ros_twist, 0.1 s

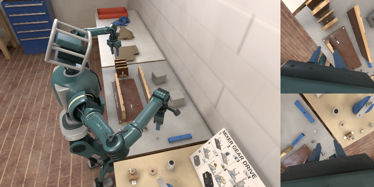R 378 -395 293, 0 -1 -100, -57 -82 0, 42. L 381 397 293, 1 1 -100, 56 -83 0, 42. Base. Camera 51 -904 1065, 29 68 -68, 92 -39 1

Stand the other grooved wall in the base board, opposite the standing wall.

right_twist: {linear: {x: 0.000, y: 0.000, z: 0.000}, angular: {x: 0.00, y: 0.00, z: 0.00}}
right_gripper: {position: 0.042}
left_twist: {linear: {x: 0.055, y: -0.066, z: -0.030}, angular: {x: 0.00, y: 0.00, z: 0.26}}
left_gripper: {position: 0.052}
cmd_vel: {linear: {x: 0.000, y: 0.000}, angular: {z: 0.00}}
